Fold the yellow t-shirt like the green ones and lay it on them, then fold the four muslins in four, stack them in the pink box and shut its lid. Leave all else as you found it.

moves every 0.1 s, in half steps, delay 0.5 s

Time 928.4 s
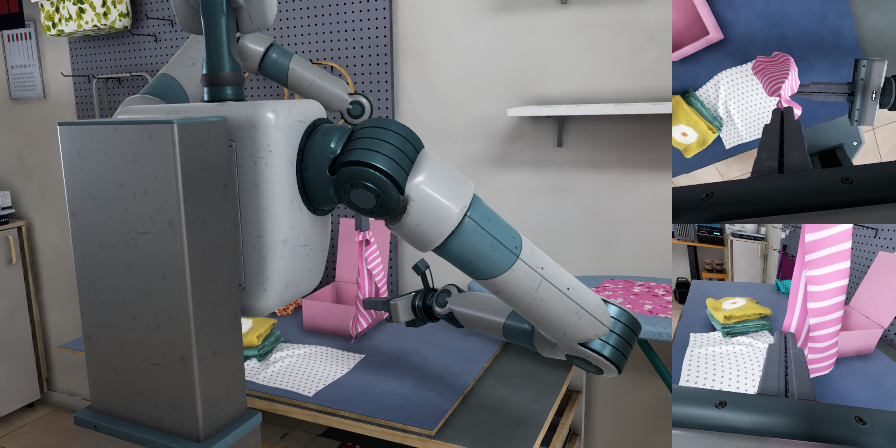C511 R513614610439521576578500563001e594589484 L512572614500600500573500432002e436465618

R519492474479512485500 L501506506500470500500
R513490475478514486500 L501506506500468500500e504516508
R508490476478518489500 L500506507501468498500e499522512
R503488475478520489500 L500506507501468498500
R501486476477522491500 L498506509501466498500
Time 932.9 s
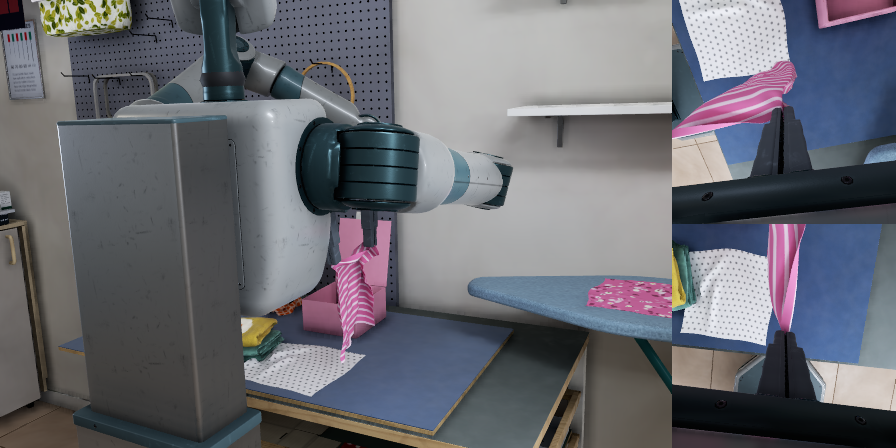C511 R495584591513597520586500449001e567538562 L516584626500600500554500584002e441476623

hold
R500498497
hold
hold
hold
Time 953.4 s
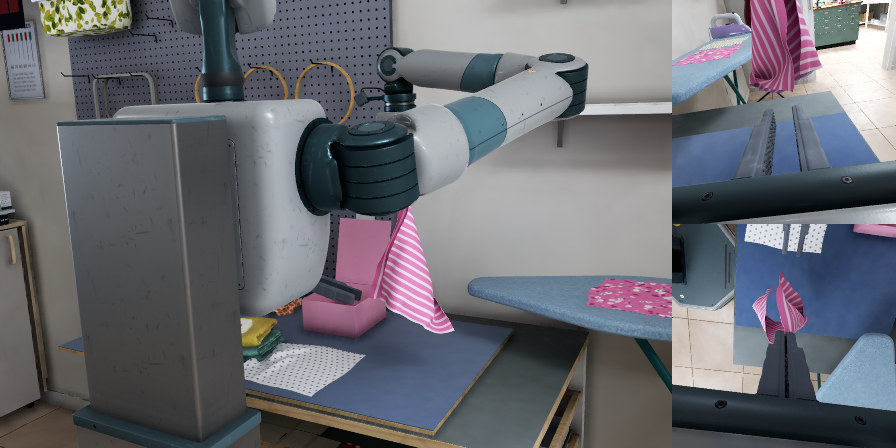C511 R533550595500600500551500586001e593496537 L507610610584521450449500414022e373575617

hold
hold
hold
hold
hold
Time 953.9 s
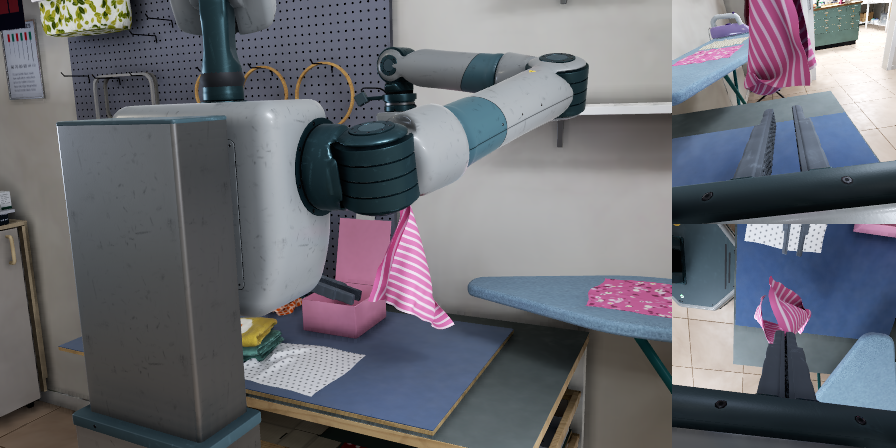C511 R533550595500600500551500586001e593496537 L507610610584521450449500414022e373575617

hold
hold
hold
hold
hold
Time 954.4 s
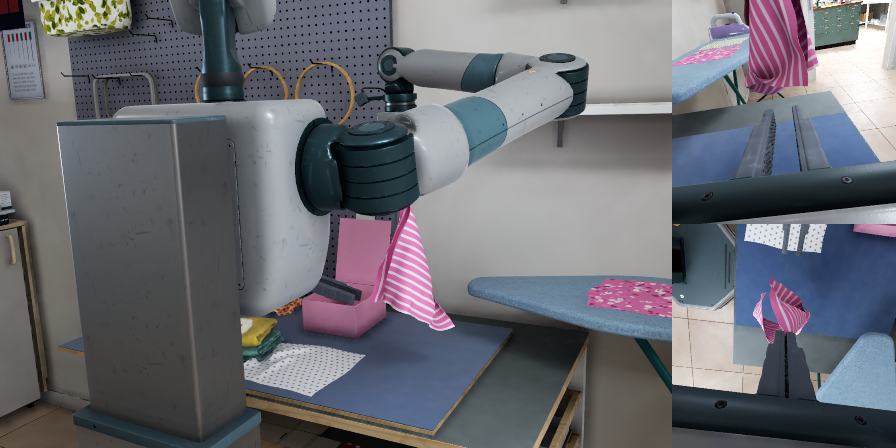C511 R533550595500600500551500586001e593496537 L507610610584521450449500414022e373575617

hold
hold
hold
hold
hold
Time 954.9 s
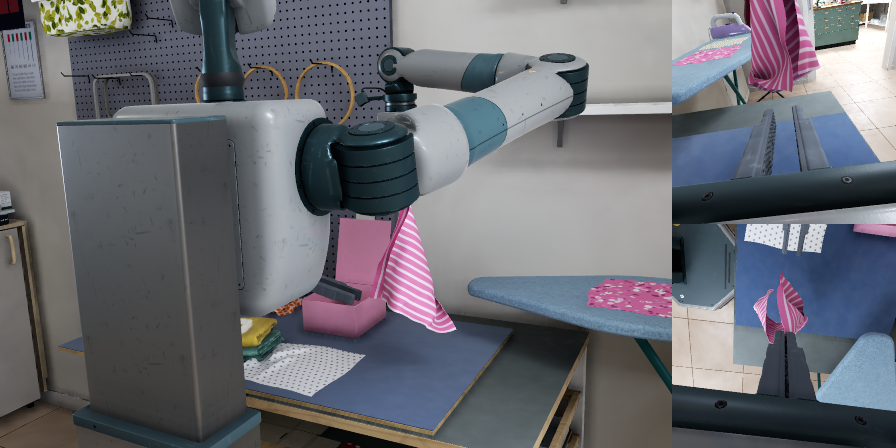C511 R533550595500600500551500586001e593496537 L507610610584521450449500414022e373575617

hold
hold
hold
hold
hold
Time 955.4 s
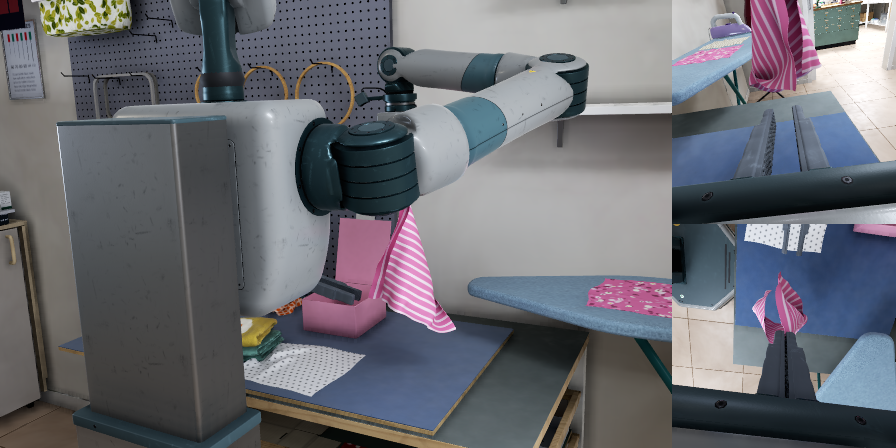C511 R533550595500600500551500586001e593496537 L507610610584521450449500414022e373575617

hold
hold
hold
hold
hold
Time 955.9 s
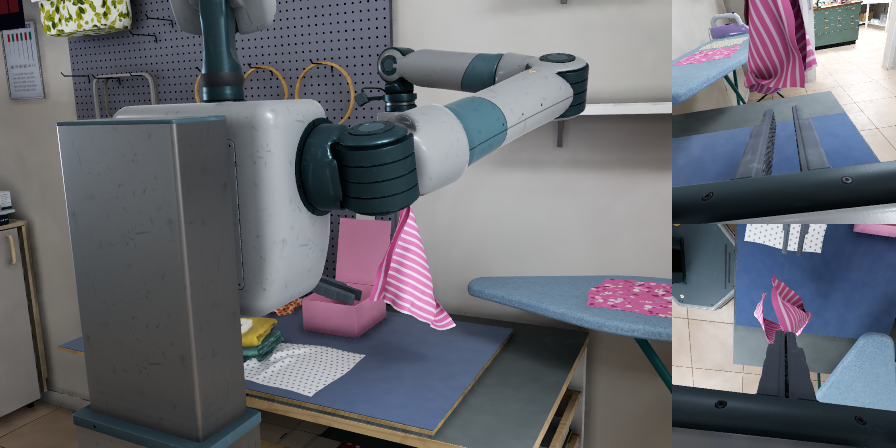C511 R533550595500600500551500586001e593496537 L507610610584521450449500414022e373575617

hold
hold
hold
hold
hold
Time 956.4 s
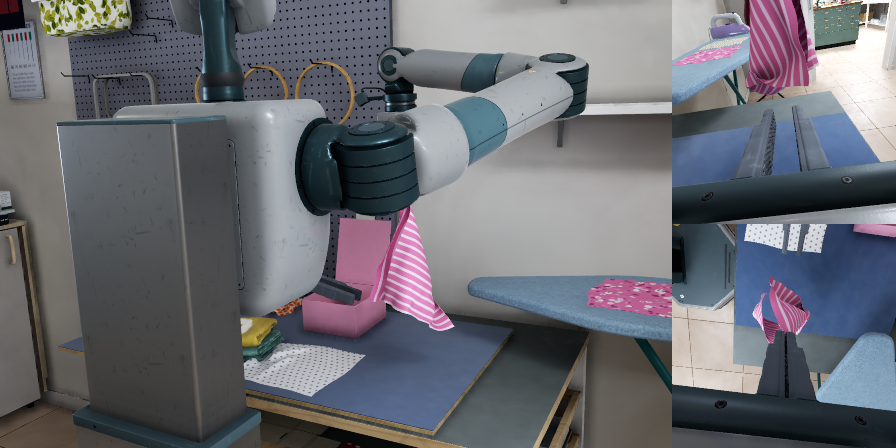C511 R533550595500600500551500586001e593496537 L507610610584521450449500414022e373575617

hold
hold
hold
hold
hold
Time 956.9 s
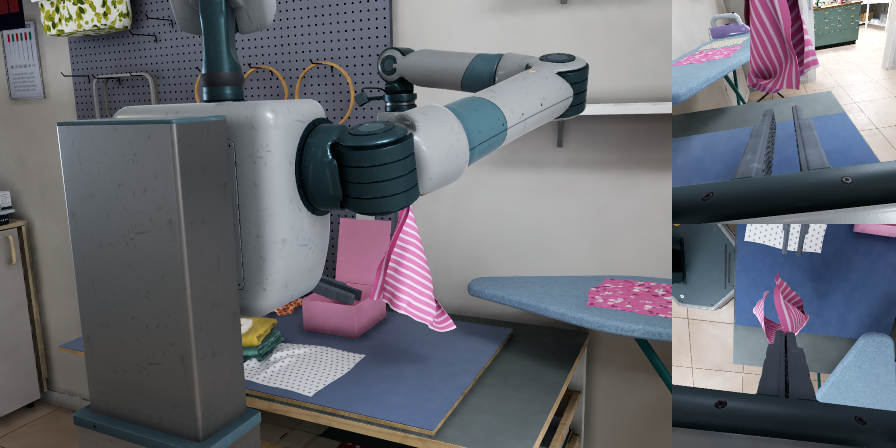C511 R533550595500600500551500586001e593496537 L507610610584521450449500414022e373575617

hold
L503496492500492500500
L505492486500484500500
L507488480500476497500e466516475
L508486476500470497500e460518470
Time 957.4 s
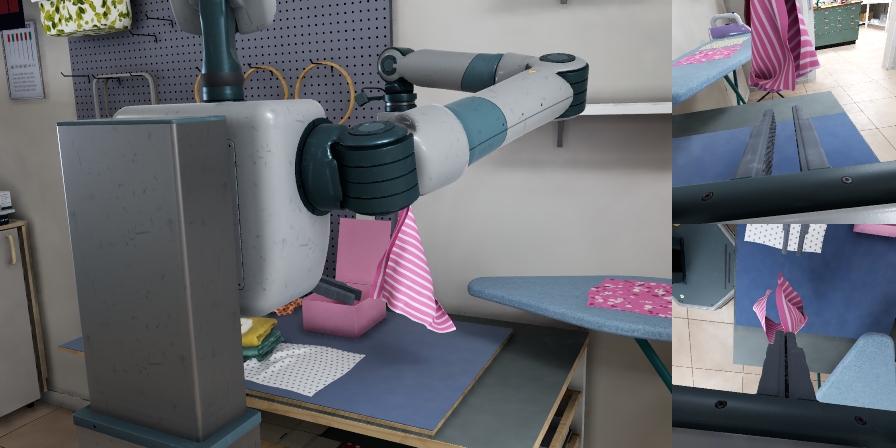C511 R533550595500600500551500586001e593496537 L507610610584521450449500414022e373575617

L509484474500464497500
L510482473500462497500
L509482474498460496500
L509482474498462496503
L505484476498466496500
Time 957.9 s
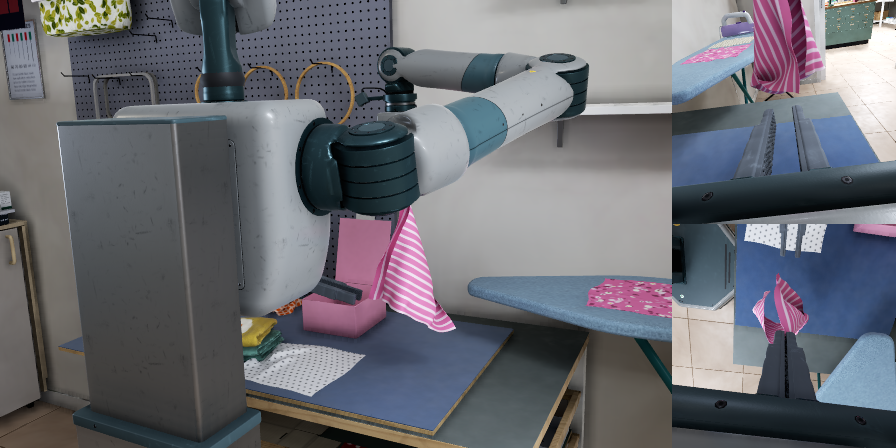C511 R533551595500600500551500586001e593496537 L508610609588520457456500410022e370575615

L504484481500472497500
L503488485
L502492491501490498500
hold
L500498497500498500500
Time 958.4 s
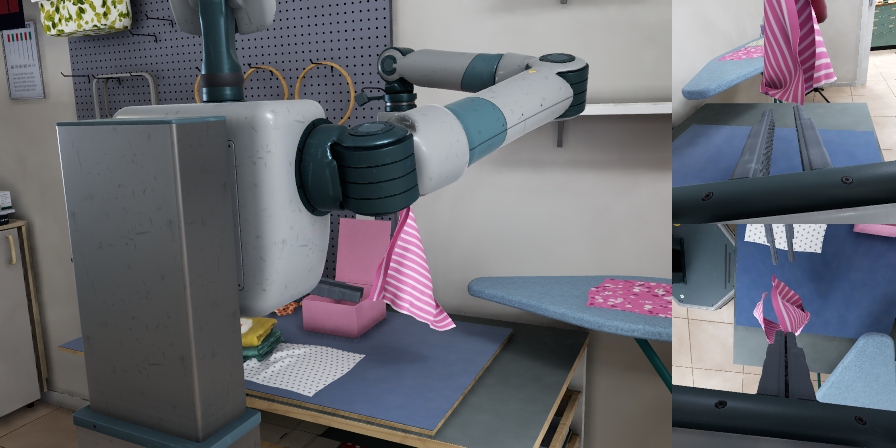C511 R533550595500600500551500586001e593496537 L510607604596519480480500402025e363576611

hold
hold
hold
hold
hold
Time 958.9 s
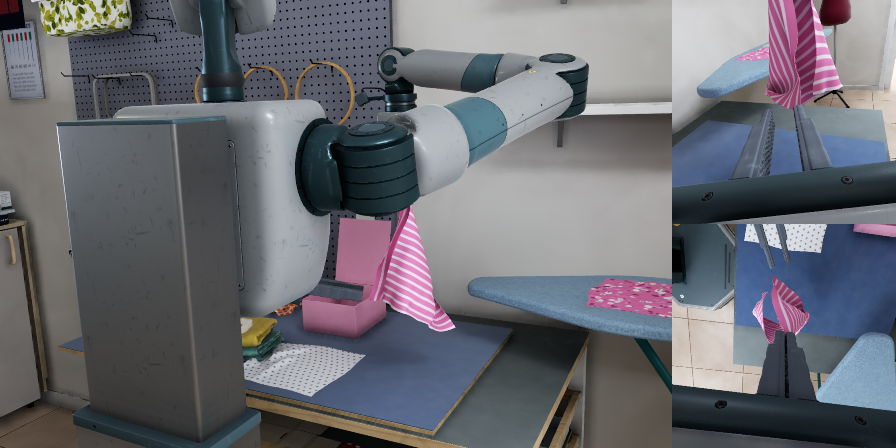C511 R533550595500600500551500586001e593496537 L510605602598517490490500401025e362573612

hold
hold
hold
hold
L505498496
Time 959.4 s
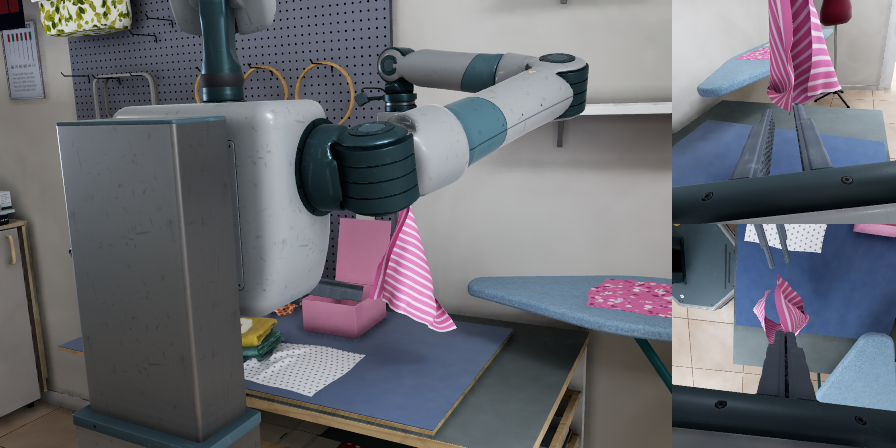C511 R533550595500600500551500586001e593496537 L510606602598518490490500400025e362573612

L509500494500500500497
L515500493
L516502492
L519504491
L520504490
L522504491
L522504491500500500497
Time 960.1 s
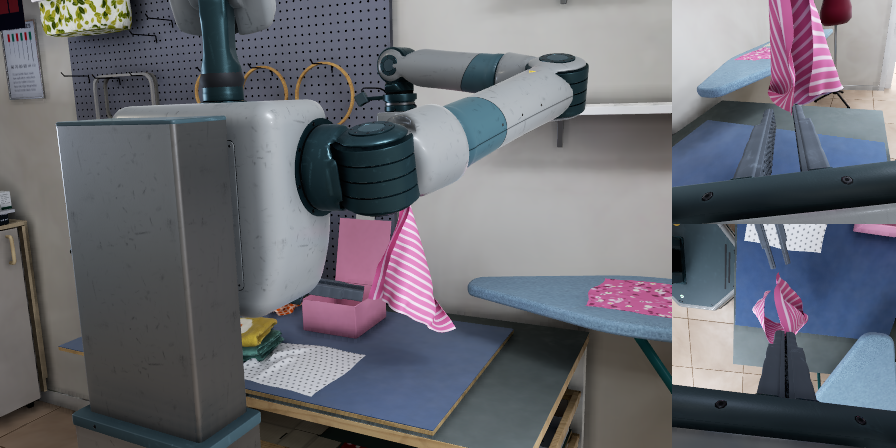C511 R533550595501600500551500586001e593496537 L511606602598518490490500400022e362573613

L518502493
L516502492
hold
hold
hold
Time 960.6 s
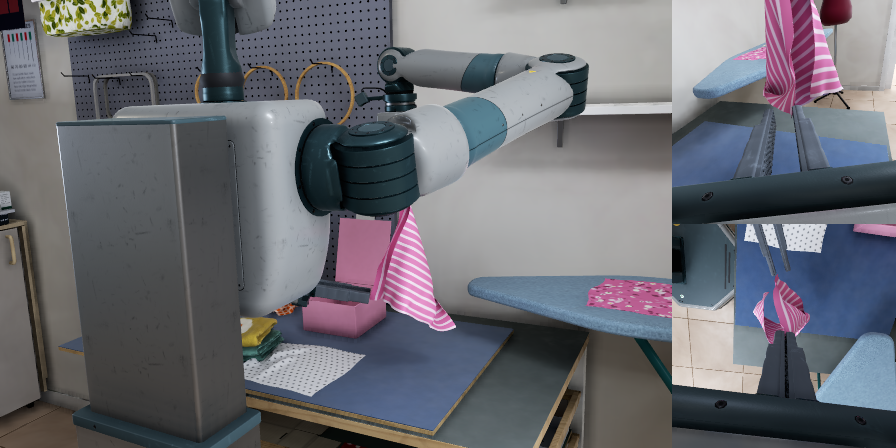C511 R533550595501600500551500586001e593496537 L514607601598518490490500401022e366574614

hold
hold
hold
hold
L501498498501500498494
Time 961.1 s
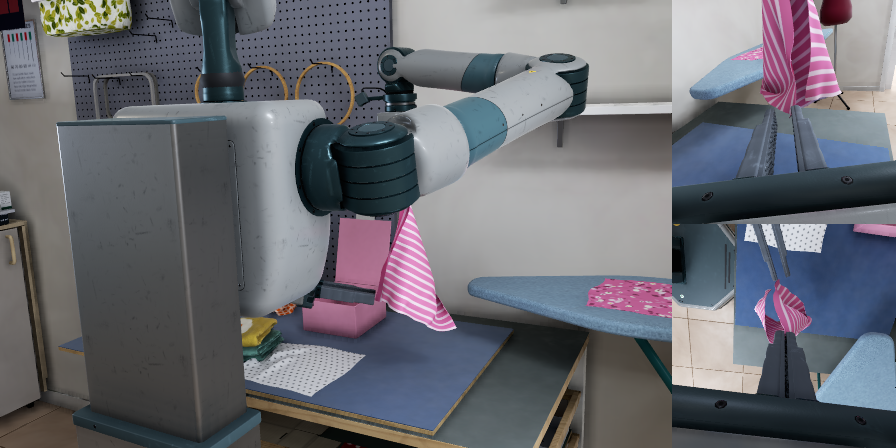C511 R533550595500600500551500586001e593496537 L517607600598517490490500401019e369574615

hold
hold
hold
hold
hold
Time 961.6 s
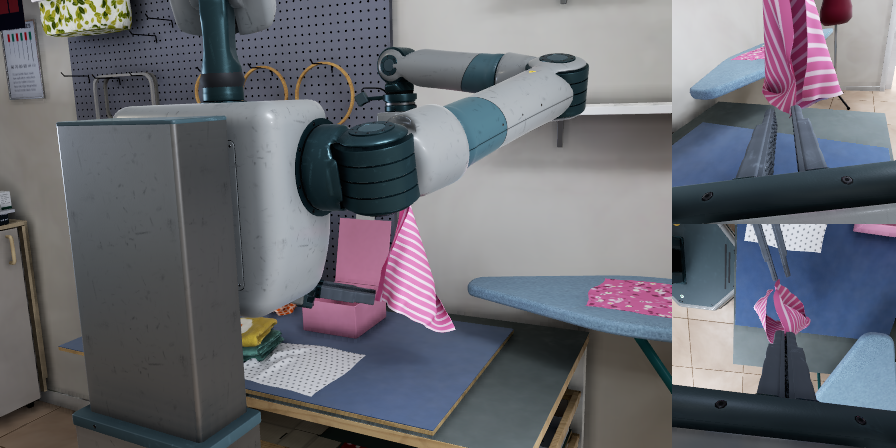C511 R533550595500600500551500586001e593496537 L517607600598517490490500401018e369574615

L500498497502500501487
hold
L500498497
hold
L501498498500500500500
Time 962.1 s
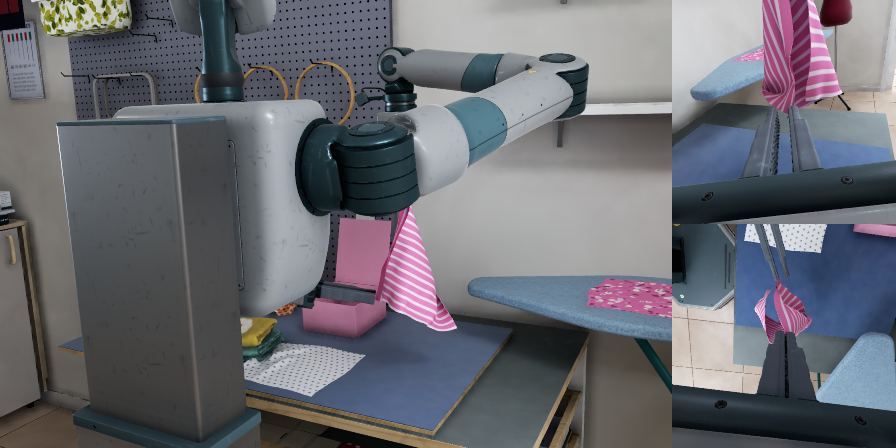C511 R533550595500600500551500586001e593496537 L517607600598517490490500401013e369575615

hold
hold
L500498497
hold
hold
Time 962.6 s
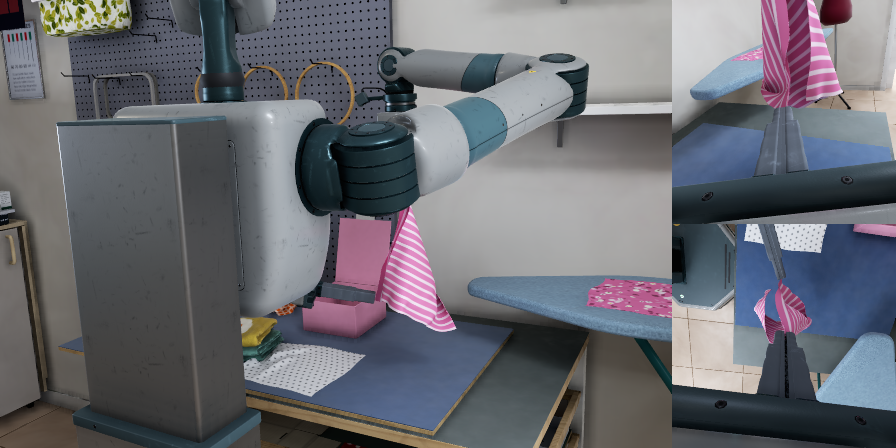C511 R533550595500600500551500586001e593496537 L517607600598517490490500401000e369574615

hold
hold
L501498498500500500536
hold
hold
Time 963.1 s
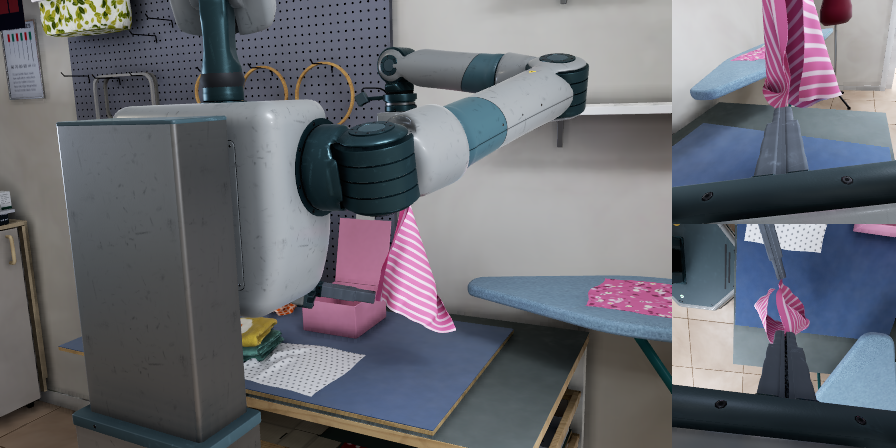C511 R533550595500600500551500586001e593496537 L517607600598517490490500401000e369574615

L500498497
hold
hold
hold
hold
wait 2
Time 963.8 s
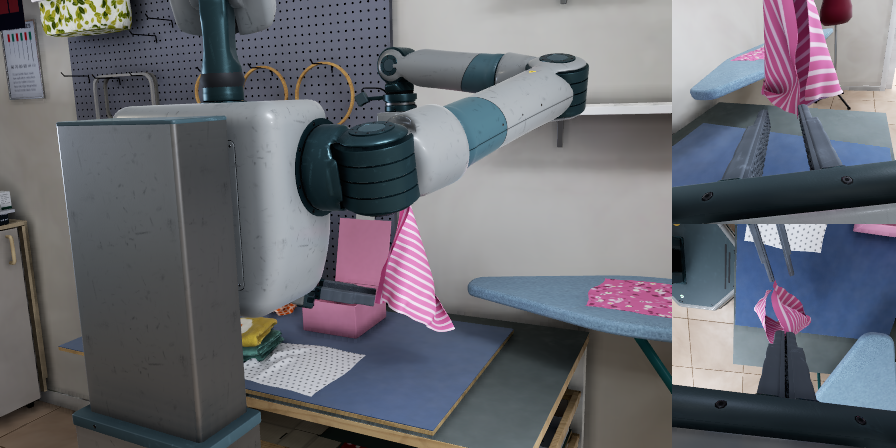C511 R533550595500600500551500586001e593496537 L517607600598517490490500401036e369574615

hold
hold
hold
hold
hold
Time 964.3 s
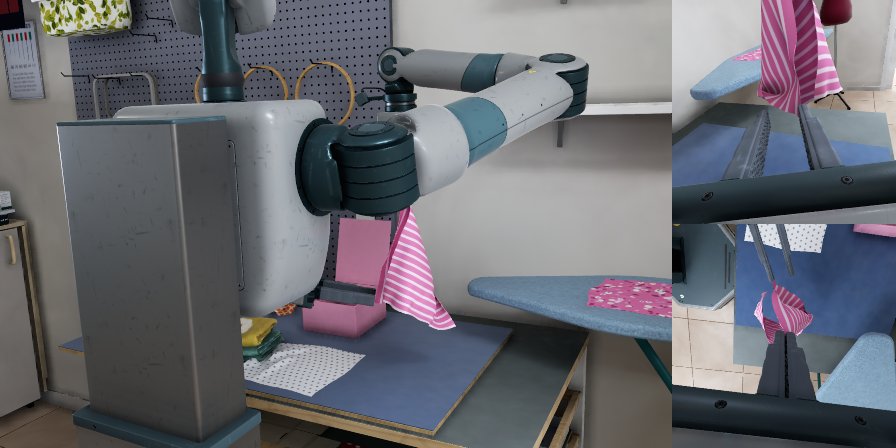C511 R533550595500600500551500586001e593496537 L517607600598517490490500401036e369574615

hold
hold
L498498499
L496496499
L490496500
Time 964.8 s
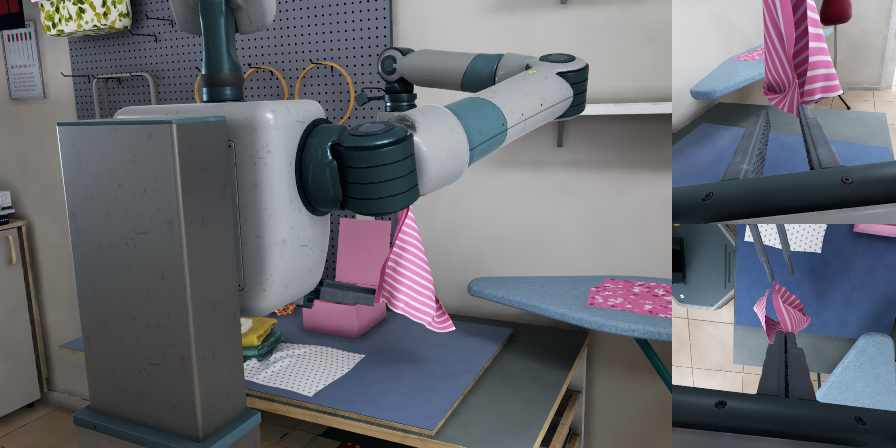C511 R533550595500600500551500586001e593496537 L517607600598517490490500401036e369574615

L487496501
L486496499
L486496499
L487494501
L487494501
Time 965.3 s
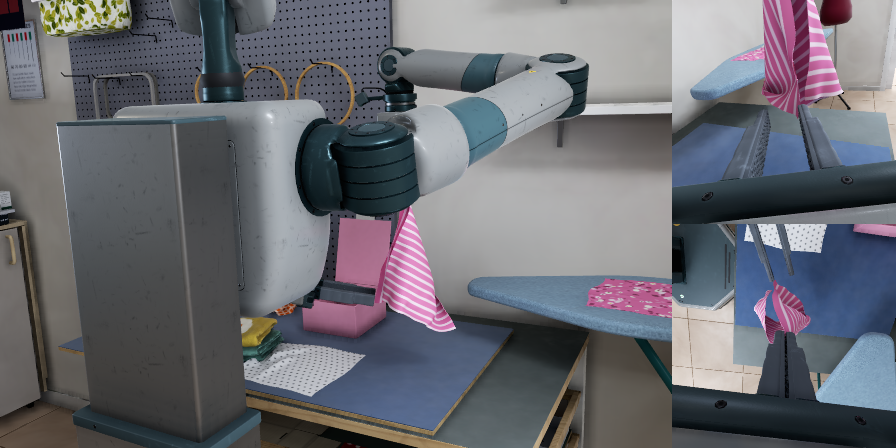C511 R533550595500600500551500586001e593496537 L517607601598517490490500401036e369574615

L489494502
L490496500
L493498500
hold
hold
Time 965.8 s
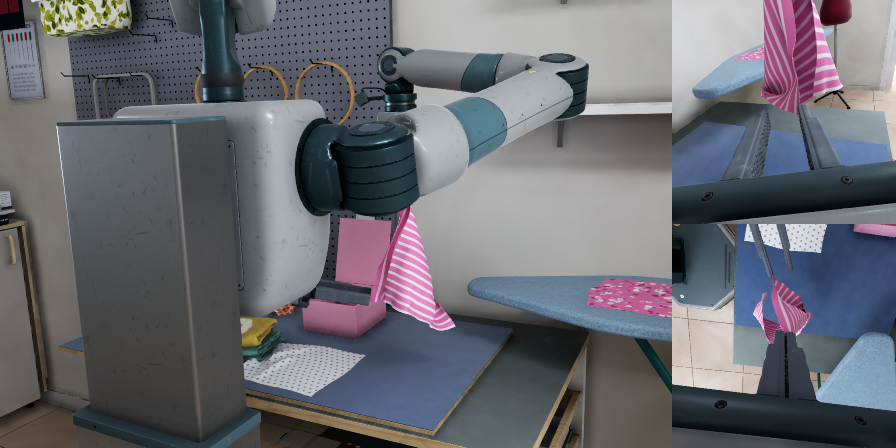C511 R533550595500600500551500586001e593496537 L514607601598517490490500401036e366574614

hold
hold
hold
hold
hold
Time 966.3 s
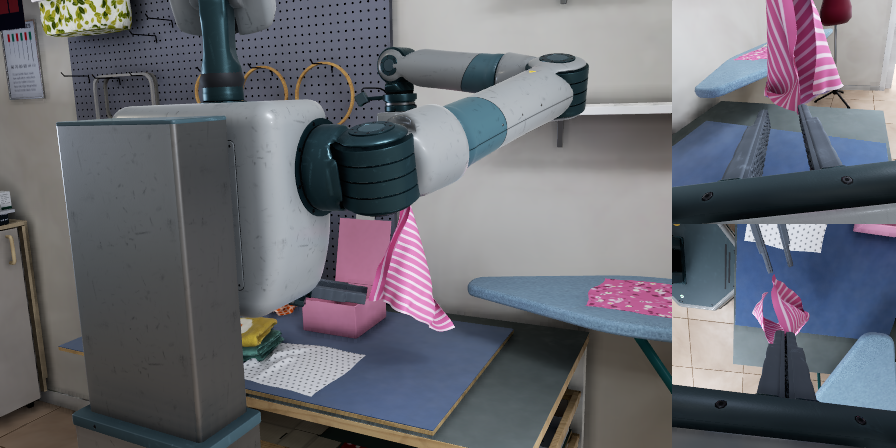C511 R533550595500600500551500586001e593496537 L512606602598517490490500401036e364574613

hold
hold
hold
hold
hold
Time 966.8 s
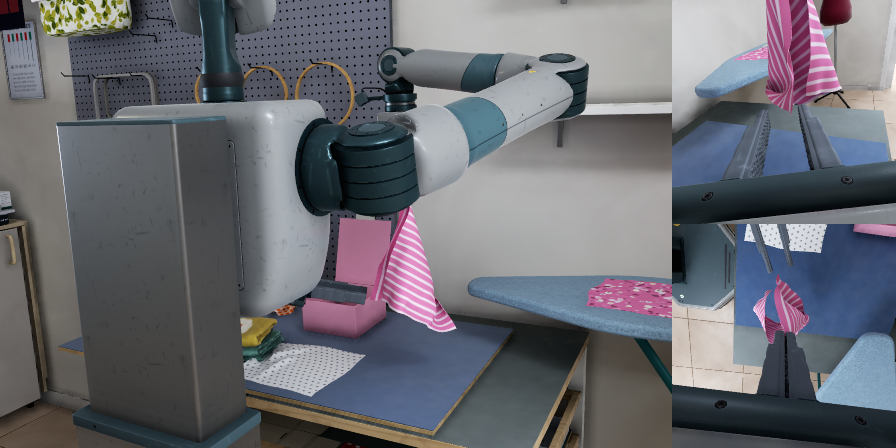C511 R533550595500600500551500586001e593496537 L512607602598517490490500401036e364574613

hold
hold
hold
hold
hold
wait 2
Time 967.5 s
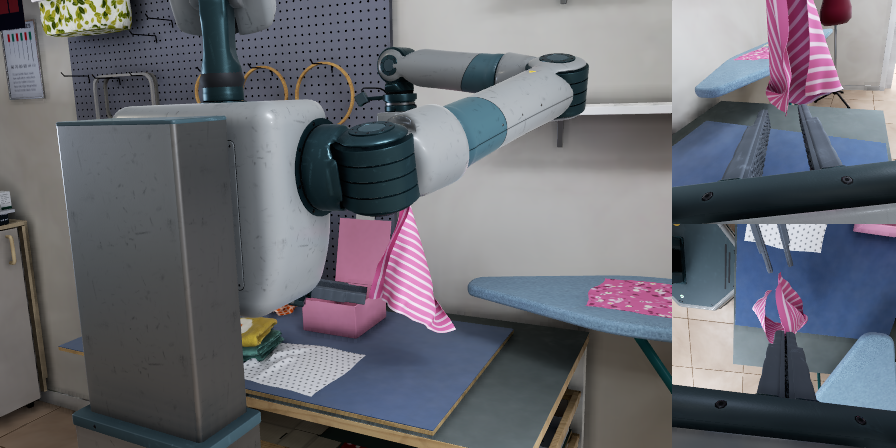C511 R533550595500600500551500586001e593496537 L512607602598517490490500401036e364574613

hold
hold
hold
hold
hold
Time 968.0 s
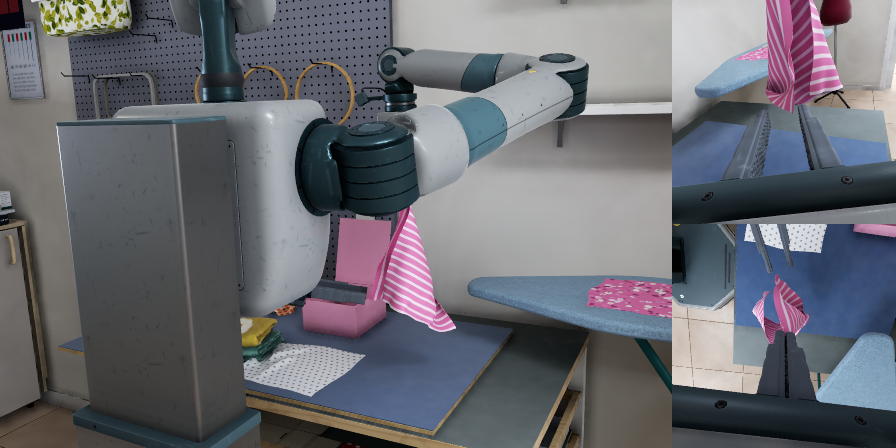C511 R533550595500600500551500586001e593496537 L512607602598517490490500401036e364574613

hold
hold
hold
hold
hold
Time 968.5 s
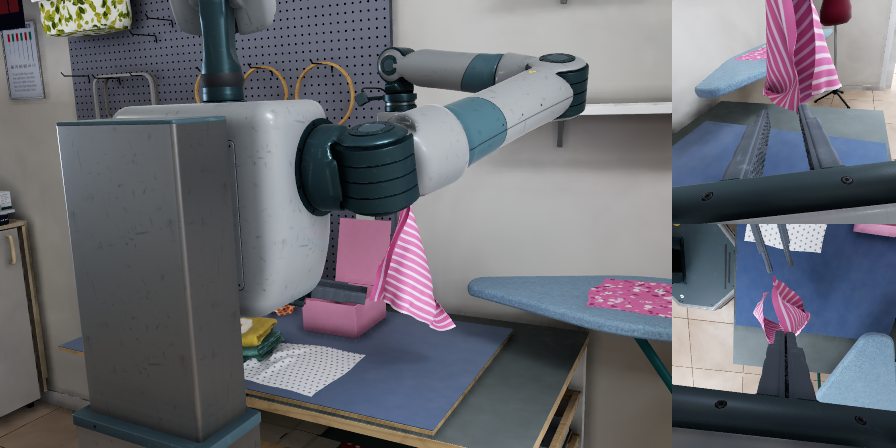C511 R533550595500600500551500586001e593496537 L512607602598517490490500401036e364574613

hold
hold
hold
hold
hold
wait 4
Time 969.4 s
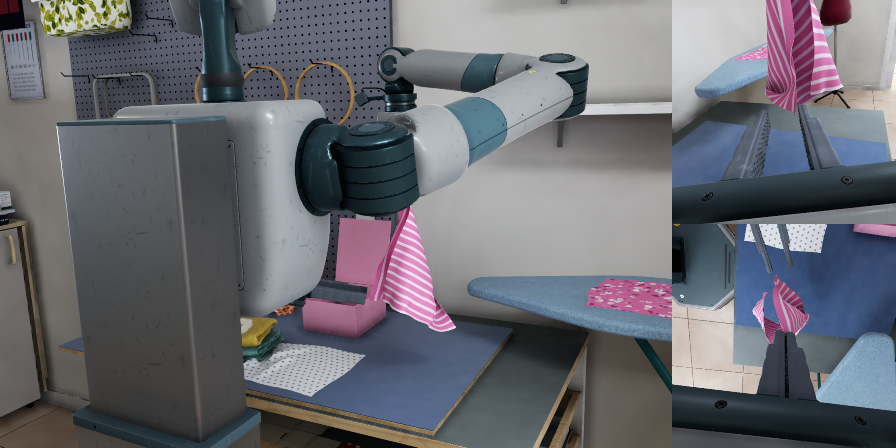C511 R533550595500600500551500586001e593496537 L512607602598517490490500401036e364574613

hold
hold
hold
hold
hold
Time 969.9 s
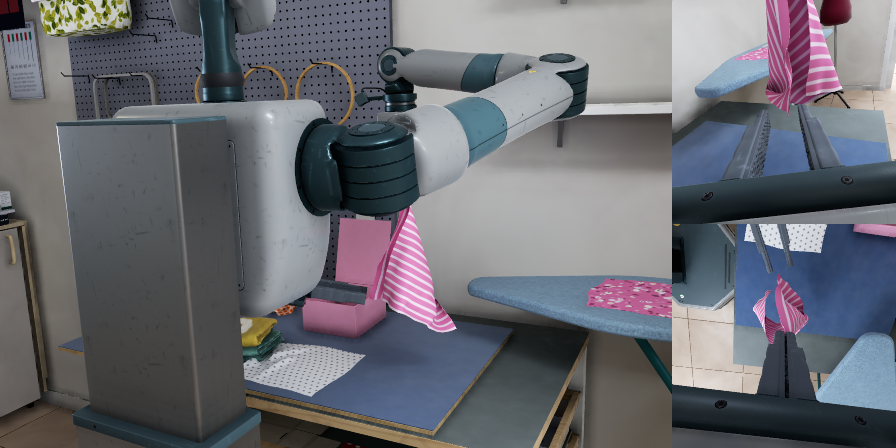C511 R533550595500600500551500586001e593496537 L512607602598517490490500401036e364574613

hold
hold
hold
hold
hold
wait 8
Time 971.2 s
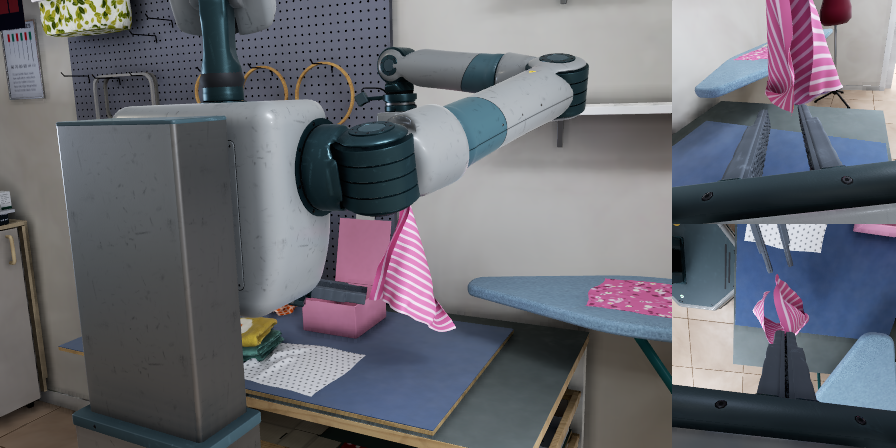C511 R533550595500600500551500586001e593496537 L512607602598517490490500401036e364574613

hold
hold
hold
hold
hold
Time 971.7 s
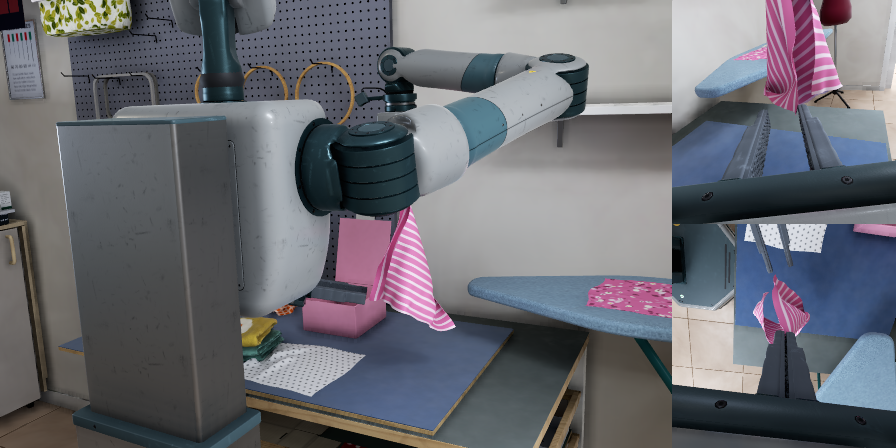C511 R533550595500600500551500586001e593496537 L512607602598517490490500401036e364574613

hold
hold
hold
hold
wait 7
L499498494500500500503
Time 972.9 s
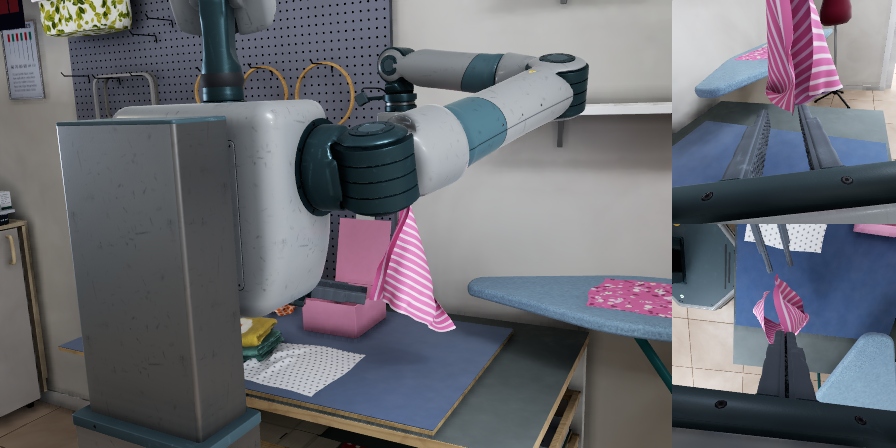C511 R533550595500600500551500586001e593496537 L512607602598517490490500401036e364574613

L498498489500500500505
L498498486
L499498484
L502498487
L507500488
L510500490
L513502489
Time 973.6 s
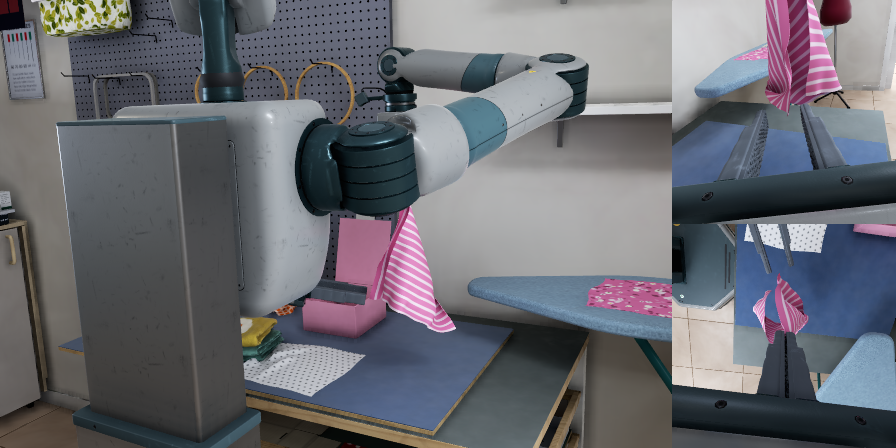C511 R533550595500600500551500586001e593496537 L512607601598517490490500401041e364574613

L515502493
L516502495
L518502496
L520500497
L518500499
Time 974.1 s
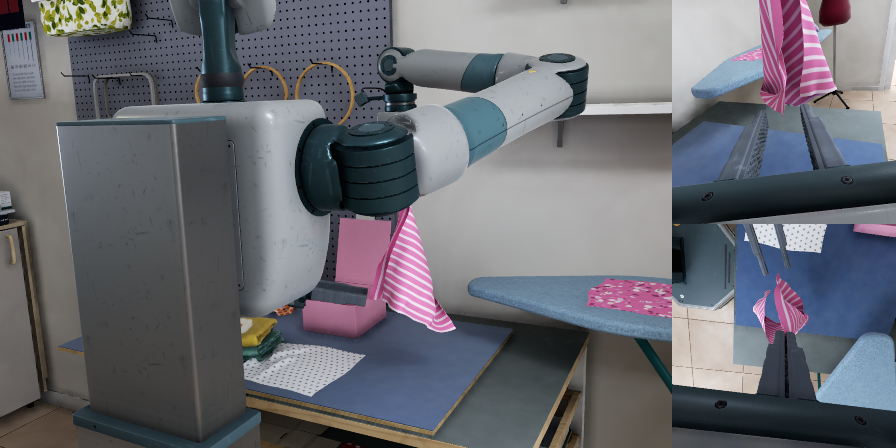C511 R533550595501600500551500586001e593496537 L512607599598517490490500401041e365574613

L516500499
L510500500
L506500499
hold
hold
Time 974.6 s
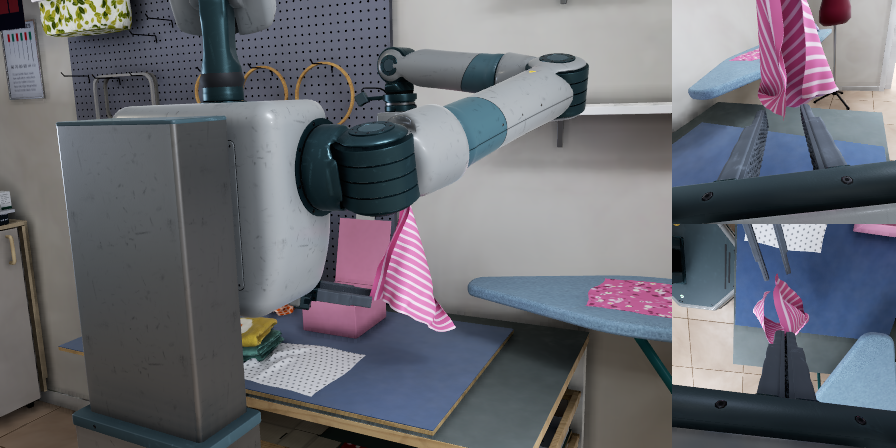C511 R533550595501600500551500586001e593496537 L516607598598517490490500401041e368574615

hold
L501498498500500500490
hold
hold
hold
L501498496500500500490
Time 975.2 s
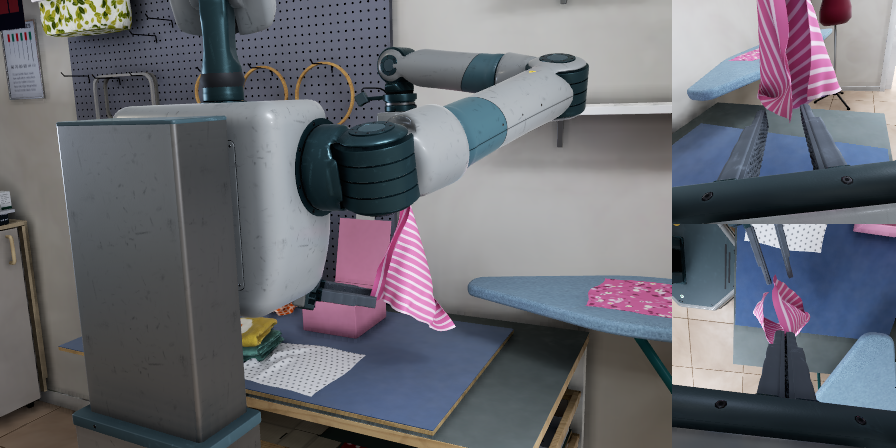C511 R533550595500600500551500586001e593496537 L518608599598517490490500401041e370574616

hold
hold
L500498497
L500498497500500500489
hold
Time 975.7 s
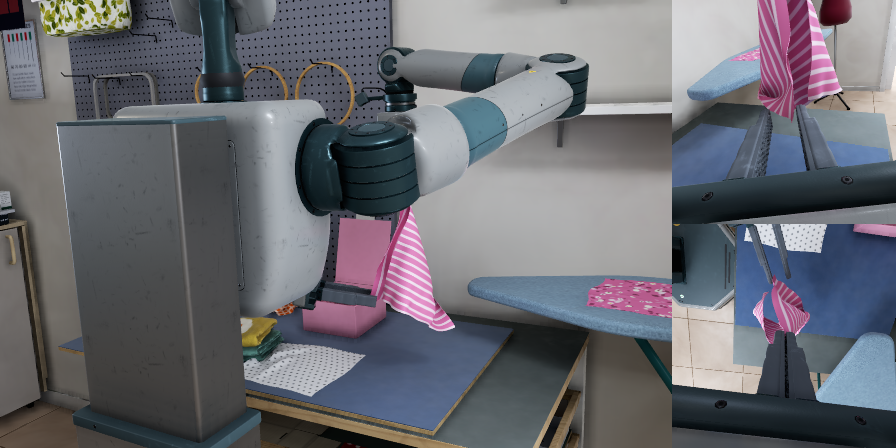C511 R533550595500600500551500586001e593496537 L518608599598517490490500401031e370574616

hold
hold
L501498498502500501490
hold
hold
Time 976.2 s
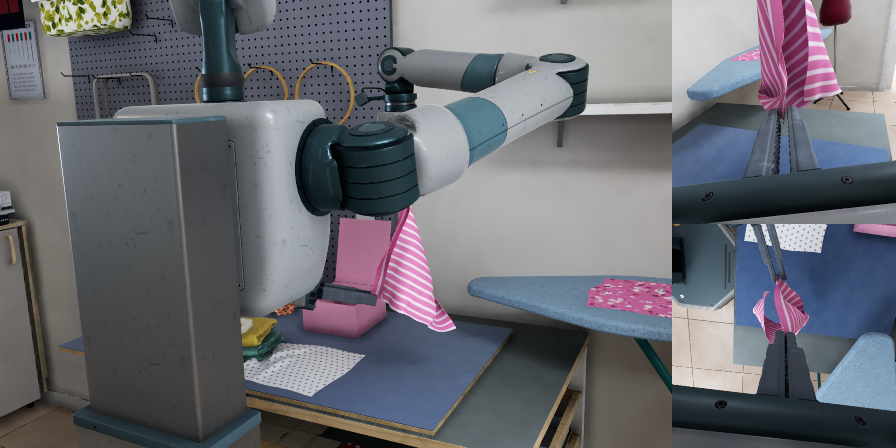C511 R533550595500600500551500586001e593496537 L518608599598517490490500401010e370574616

hold
hold
hold
hold
L500498497
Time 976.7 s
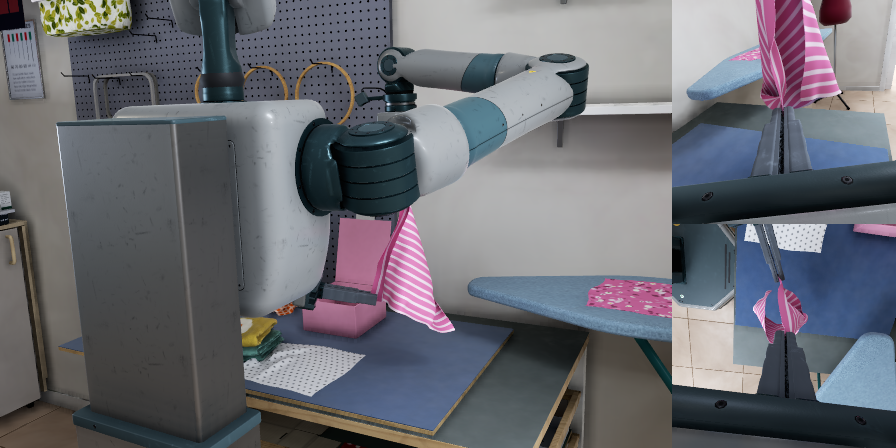C511 R533550595500600500551500586001e593496537 L518608599598517490490500401002e370574616

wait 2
R499498494502504501500 L493496500500504503500
R496500492502508501500 L489494502502510507500
R496502489500510500500 L482494504503514510500
R493504490500512500500 L481494506504516511500
R491504488500514500500 L477492508505518514500
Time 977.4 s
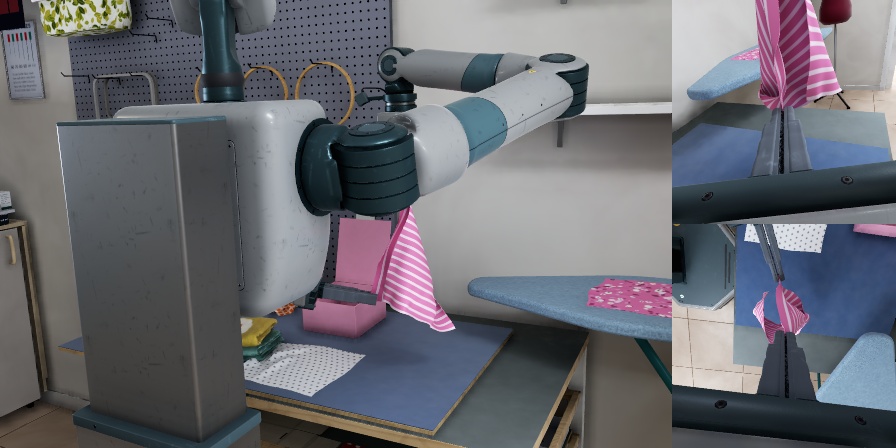C511 R533550595500600500551500586001e593496537 L518608599598518490490500401002e371573617

R491504488500516500500 L476492509505518514500
R491504486500516500500 L473490510505520516500
R491506486500518500500e501496498 L473492510505522516500e503432530
R489508484502518501500e502498497 L471490509504524518500
R487510483502518501500e502498497 L470490510506524519500
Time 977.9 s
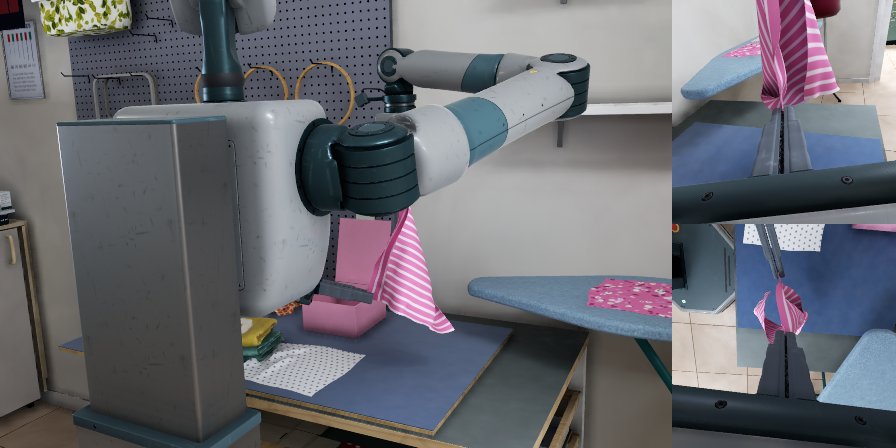C511 R532551594500600500556500583001e594496537 L515607600596522484483501401002e370568619

R487510483500520500500 L470490510506524519500
R486510482500520500500 L471490513506526519500
R483512483500522500500 L471492513507526520500
R481514481500522500500 L469490515507528520500
R480516480500522500500 L468492516510528520500
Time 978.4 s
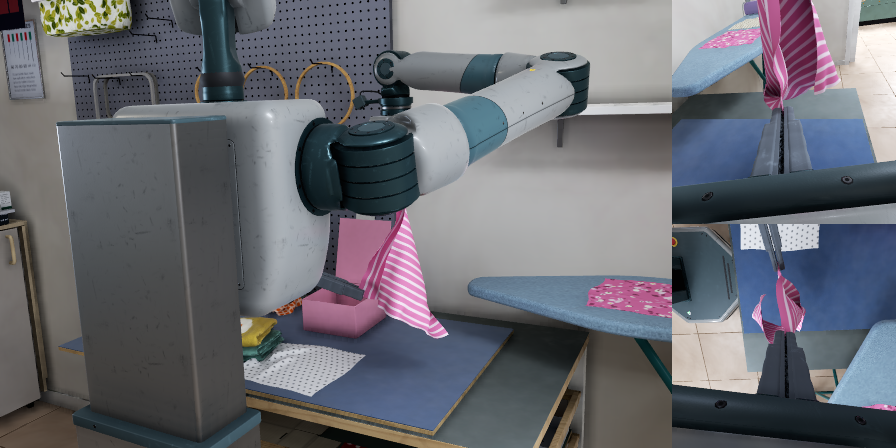C511 R530552592500600500565500576001e594496537 L510606602590533472470501405002e369556624

R478520479500522500500 L469490519513530519500
R477522478500524500500 L471492523514530518500
R474524478500524500500 L471492529517532517500
R474524478500526500500 L472492531517532517500
R472524477499526502500 L473492537517532517500
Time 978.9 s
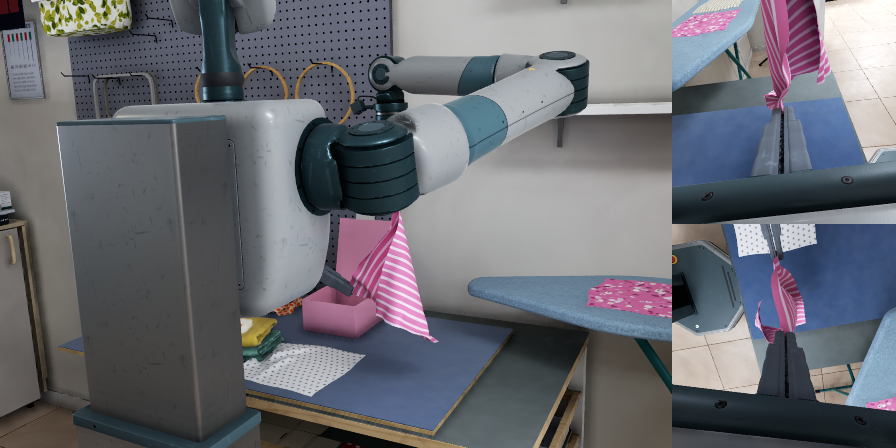C511 R527555589500600500575499566001e594495537 L504604605579545459454501411002e371544629

R469524477500526503500 L476492539517532517500e544464518
R469526477500526503500 L478492541517532517500e553460519
R469526477500526500500 L482492539519532519500
R469524477500526500500 L484490538519534519500
R468524479500526500500 L491490533519534519500
